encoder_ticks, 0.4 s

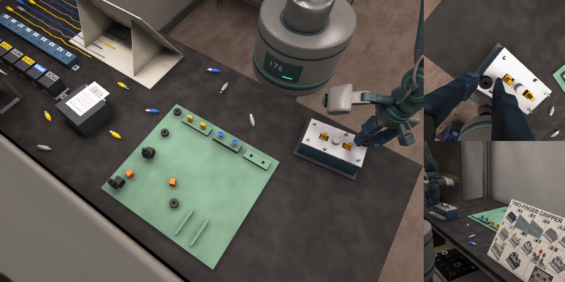R joints -46 30 112 -11 40 -152, 394 329 93, 6 -12 -99, 45 -88 13, 30. Torso joints 220. Base. Camera 948 195 810, -41 -27 -87, -53 85 -1
1527,2395,3327,1920,2505,315,30,220,0,0,2048

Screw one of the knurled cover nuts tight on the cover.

1524,2398,3327,1917,2501,325,30,220,0,0,2048
